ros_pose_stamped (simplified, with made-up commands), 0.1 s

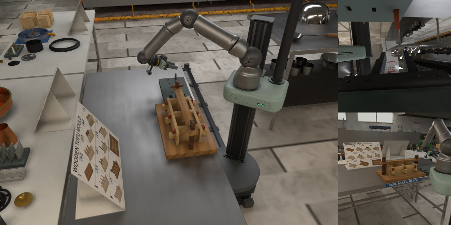R 1 -467 138, -68 58 -44, -65 -76 0, 38. Base. Camera 1421 211 969, -71 -36 -61, -45 90 -1
pose: {position: {x: 0.0005, y: -0.4666, z: 0.1380}, orientation: {x: -0.797, y: 0.292, z: 0.495, w: 0.182}}
gripper: {position: 0.0384}
base: {forward: 0.0000, left: 0.0000, turn_left: 0.000}

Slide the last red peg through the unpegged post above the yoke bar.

pose: {position: {x: -0.0105, y: -0.4700, z: 0.1155}, orientation: {x: -0.795, y: 0.284, z: 0.505, w: 0.178}}
base: {forward: -0.0001, left: 0.0000, turn_left: 0.000}
